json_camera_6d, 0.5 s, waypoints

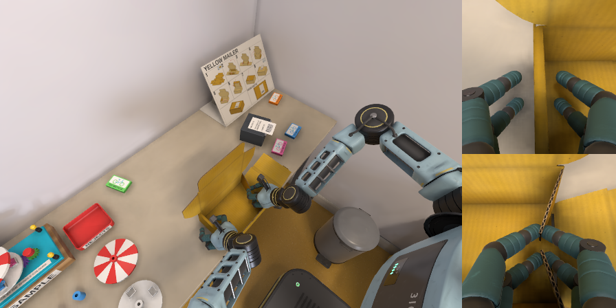R 83 153 858, -51 8 86, 67 -58 46, 0, tips 20 -3 130, 19 9 129, -19 12 131, -19 -1 129. L -68 260 780, -50 2 87, 70 -58 42, 38, tips 19 27 131, 19 -27 131, -19 -27 131, -19 27 131. Base. Camera 1595, 3 -60 -80
{"right": {"position": [0.083, 0.153, 0.858], "rotation": [-0.537, -0.807, -0.245, 0.671, -0.585, 0.456], "gripper": 0.000, "thumb": [0.020, -0.003, 0.130], "index": [0.019, 0.009, 0.129], "middle": [-0.019, 0.012, 0.131], "ring": [-0.019, -0.001, 0.129]}, "left": {"position": [-0.068, 0.260, 0.780], "rotation": [-0.512, -0.815, -0.272, 0.700, -0.579, 0.418], "gripper": 0.038, "thumb": [0.019, 0.027, 0.131], "index": [0.019, -0.027, 0.131], "middle": [-0.019, -0.027, 0.131], "ring": [-0.019, 0.027, 0.131]}, "base": [0.000, 0.000, 0.000]}

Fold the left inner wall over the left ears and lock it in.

{"right": {"position": [0.081, 0.157, 0.864], "rotation": [-0.538, -0.809, -0.237, 0.675, -0.582, 0.454], "gripper": 0.000, "thumb": [0.019, 0.018, 0.117], "index": [0.019, -0.021, 0.110], "middle": [-0.019, -0.022, 0.109], "ring": [-0.019, 0.027, 0.108]}, "left": {"position": [-0.071, 0.265, 0.790], "rotation": [-0.465, -0.817, -0.340, 0.687, -0.576, 0.443], "gripper": 0.038, "thumb": [0.019, 0.027, 0.130], "index": [0.019, -0.027, 0.131], "middle": [-0.019, -0.026, 0.131], "ring": [-0.019, 0.027, 0.131]}, "base": [0.000, 0.000, 0.000]}
